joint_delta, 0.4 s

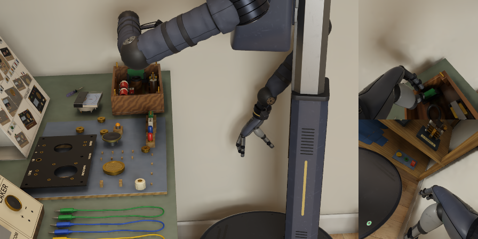R joints -44 21 -14 86 -5 -22 25, 70 -264 533, -33 -3 -94, 94 7 -33, 96, tips 15 -12 123, 21 106 124, 4 106 125, -13 107 122, -28 104 102. L joints 63 8 -81 83 63 -48 1, 501 -162 917, 3 -10 -99, -31 94 -11, 9, tips 15 -34 124, 23 -56 125, 7 -59 125, -10 -43 58, -22 -41 52. Torso joints 744. Base. Camera -96 1771 1658, 20 -88 -44, -98 -21 -4

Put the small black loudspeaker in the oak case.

Rt500500500i500500500r500500500 L510501507510505487506503t500501500i501495500m500499500r500502507l501502507 B500500500
